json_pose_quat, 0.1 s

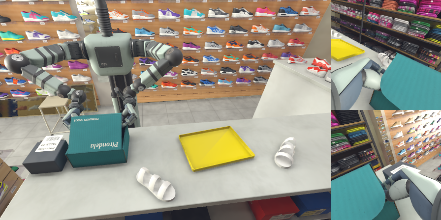R 561 -102 102, 70 60 -39, 64 -76 -2, 1, tips 12 29 104, 15 46 106, 6 38 53, -8 36 47. L 558 94 106, 72 -58 -39, -63 -78 0, 0, tips 13 -29 105, 13 -47 106, 6 -38 53, -8 -37 47. Base. Camera 1114 237 586, -80 8 -59, 11 99 -1
{"right": {"position": [0.561, -0.102, 0.102], "rotation": [0.198, -0.785, -0.280, -0.516], "gripper": 0.001, "thumb": [0.012, 0.029, 0.104], "index": [0.015, 0.046, 0.106], "middle": [0.006, 0.038, 0.053], "ring": [-0.008, 0.036, 0.047]}, "left": {"position": [0.558, 0.094, 0.106], "rotation": [0.186, 0.785, -0.278, 0.521], "gripper": 0.000, "thumb": [0.013, -0.029, 0.105], "index": [0.013, -0.047, 0.106], "middle": [0.006, -0.038, 0.053], "ring": [-0.008, -0.037, 0.047]}, "base": [0.000, 0.000, 0.000]}

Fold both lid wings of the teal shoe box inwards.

{"right": {"position": [0.560, -0.102, 0.097], "rotation": [0.206, -0.785, -0.292, -0.506], "gripper": 0.000, "thumb": [0.014, 0.043, 0.100], "index": [0.017, 0.028, 0.099], "middle": [0.006, 0.037, 0.054]}, "left": {"position": [0.558, 0.093, 0.102], "rotation": [0.197, 0.784, -0.287, 0.514], "gripper": 0.001, "thumb": [0.014, -0.044, 0.099], "index": [0.016, -0.030, 0.099]}}
